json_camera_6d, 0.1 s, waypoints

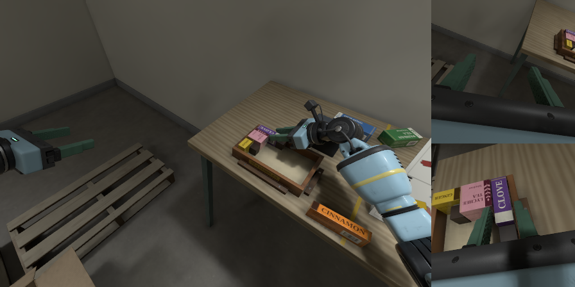R 212 -32 682, -62 -1 78, 66 -54 52, 34. L -333 -13 466, 44 -26 86, 88 34 -34, 81. Base. Head 0 46. Camera 527, 0 -70 -72
{"right": {"position": [0.212, -0.032, 0.682], "rotation": [-0.420, -0.841, -0.340, 0.663, -0.541, 0.518], "gripper": 0.034}, "left": {"position": [-0.333, -0.013, 0.466], "rotation": [0.205, -0.902, -0.379, 0.875, 0.342, -0.341], "gripper": 0.081}, "base": [0.000, 0.000, 0.000], "head": [0.001, 0.802]}

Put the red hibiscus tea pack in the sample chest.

{"right": {"position": [0.212, -0.033, 0.681], "rotation": [-0.423, -0.840, -0.339, 0.659, -0.542, 0.521], "gripper": 0.034}, "left": {"position": [-0.333, -0.013, 0.467], "rotation": [0.205, -0.902, -0.379, 0.875, 0.342, -0.341], "gripper": 0.081}, "base": [0.000, 0.001, 0.001], "head": [-0.002, 0.802]}
